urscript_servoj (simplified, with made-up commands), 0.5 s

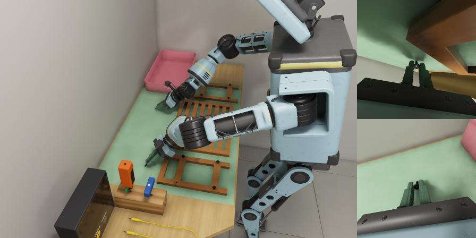R joints 85 18 -120 66 17 -38 -76, 655 -151 27, 77 4 -64, 5 -100 1, 14. L joints 85 21 -121 81 -150 80 132, 550 246 22, 56 52 -64, -68 73 0, 14. Torso joints 499. Base. Camera 163 1034 992, 23 -73 -64, -95 -30 0
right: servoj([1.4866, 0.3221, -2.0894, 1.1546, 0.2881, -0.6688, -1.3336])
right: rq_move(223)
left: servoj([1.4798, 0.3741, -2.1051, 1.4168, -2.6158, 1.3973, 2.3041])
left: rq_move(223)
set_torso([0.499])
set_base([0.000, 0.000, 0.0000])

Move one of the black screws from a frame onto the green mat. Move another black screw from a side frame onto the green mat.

right: servoj([1.4763, 0.3192, -2.0870, 1.1415, 0.2764, -0.6621, -1.3285])
right: rq_move(193)
left: servoj([1.4786, 0.3745, -2.1054, 1.4174, -2.6177, 1.3950, 2.3054])
left: rq_move(196)
set_base([0.000, 0.000, -0.0001])
